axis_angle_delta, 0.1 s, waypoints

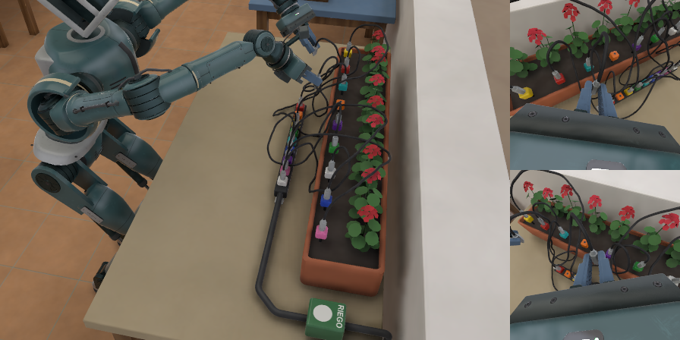R 661 10 255, 65 39 -66, 58 -80 11, 13. L 631 235 217, 65 -38 -66, -59 -80 -13, 13. Base. Camera 735 -1097 1000, -15 70 -70, 98 21 0

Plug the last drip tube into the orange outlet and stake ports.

right position: 1.6 3.7 -1.2; rotation: 0.74 -0.50 -0.46 7.7; gripper: 0.0
left position: -0.8 -4.6 -2.5; rotation: -0.79 -0.43 0.43 8.6; gripper: 0.0
base: 0.0 0.0 0.0
